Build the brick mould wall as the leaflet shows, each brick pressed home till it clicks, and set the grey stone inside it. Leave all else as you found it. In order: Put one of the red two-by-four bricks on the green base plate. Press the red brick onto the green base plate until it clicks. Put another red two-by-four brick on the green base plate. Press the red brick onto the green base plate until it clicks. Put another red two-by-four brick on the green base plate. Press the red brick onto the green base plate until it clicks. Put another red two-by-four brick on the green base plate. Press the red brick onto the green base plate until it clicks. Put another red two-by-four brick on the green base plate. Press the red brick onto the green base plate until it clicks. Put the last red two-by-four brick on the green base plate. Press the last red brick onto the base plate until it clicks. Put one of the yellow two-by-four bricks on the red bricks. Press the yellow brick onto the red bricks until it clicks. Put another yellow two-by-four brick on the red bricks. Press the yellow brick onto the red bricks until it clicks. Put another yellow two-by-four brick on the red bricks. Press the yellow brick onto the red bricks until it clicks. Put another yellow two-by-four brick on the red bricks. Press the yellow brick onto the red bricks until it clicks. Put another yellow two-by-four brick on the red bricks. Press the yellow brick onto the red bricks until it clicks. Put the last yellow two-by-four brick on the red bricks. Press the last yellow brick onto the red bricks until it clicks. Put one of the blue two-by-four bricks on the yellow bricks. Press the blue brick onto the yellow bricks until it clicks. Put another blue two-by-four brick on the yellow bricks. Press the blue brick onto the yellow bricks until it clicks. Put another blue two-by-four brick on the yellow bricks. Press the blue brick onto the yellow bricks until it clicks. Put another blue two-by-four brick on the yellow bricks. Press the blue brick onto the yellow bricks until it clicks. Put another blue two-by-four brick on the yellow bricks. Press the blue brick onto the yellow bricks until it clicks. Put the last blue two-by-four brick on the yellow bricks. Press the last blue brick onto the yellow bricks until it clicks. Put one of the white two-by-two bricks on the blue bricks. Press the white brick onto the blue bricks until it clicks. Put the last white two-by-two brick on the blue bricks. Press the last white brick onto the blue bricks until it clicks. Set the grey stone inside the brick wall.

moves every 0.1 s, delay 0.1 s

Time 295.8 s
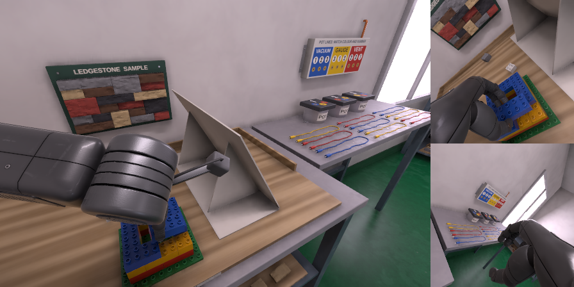C529 R597516314520586548534448579050t515515624i524580626m506580625r490540566l479539560e631534235 L473578308499600501546501411027t515476624i523434625m506434625r490457556l478458551e406519283

hold
hold
hold
L499499499
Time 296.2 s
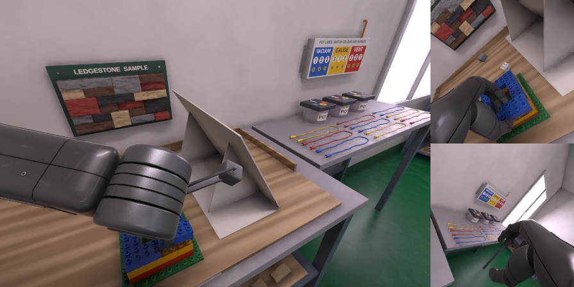C529 R597516314520585548534448579050t515515624i524580626m506580625r490540566l479539560e631534235 L476579307500600500545500411027t515476624i523434625m506434625r490457556l478458551e410519285

hold
hold
L498500499
hold
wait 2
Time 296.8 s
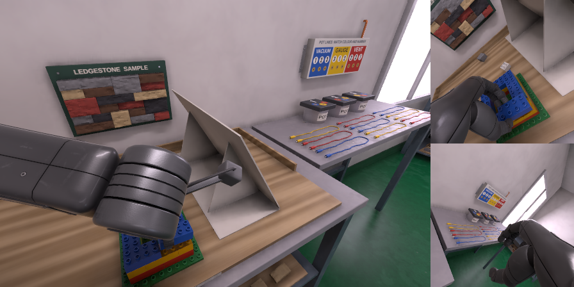C529 R597516314520585548534448579050t515515624i524580626m506580625r490540566l479539560e631534235 L476579307500600500545500411027t515476624i523434625m506434625r490457556l478458551e409519285

L497499500503500497500
L495501501506500495500
L496508500506500496500
L497514499
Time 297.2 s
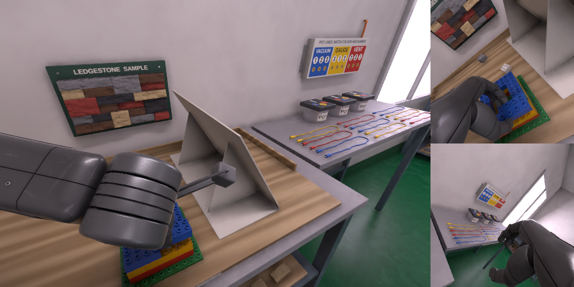C529 R597516314520586548534448579050t515515624i524580626m506580625r490540566l479539560e631534235 L475580308504600505545503411027t515476624i523434625m506434625r490457556l478458551e407520285

L499514499t502485497
L498510500
L496509499
L496509500
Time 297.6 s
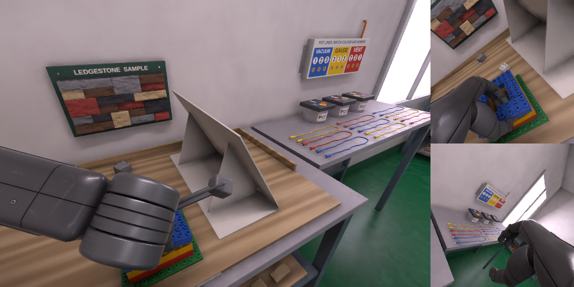C529 R597516314520585548534448579050t515515624i524580626m506580625r490540566l479539560e631534236 L475584308505600507545504411027t516476624i523434625m506434625r490457556l478458551e407522286

L496507500
hold
hold
L495508499505501489500
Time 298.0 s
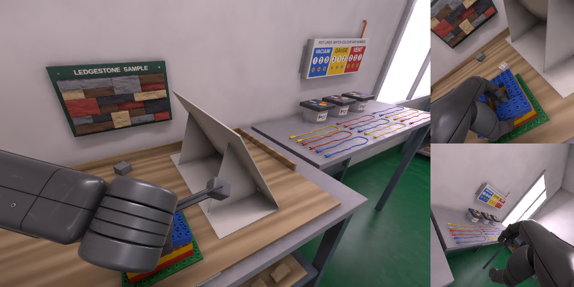C529 R597516314520585548534448579050t515515624i524580626m506580625r490540566l479539560e631534236 L475585308505600507545504411027t517476624i523435625m506435624r490457556l478458551e406523286

L493510498511502479500
L493508498510502482500t500484496e469519487
hold
L501501499
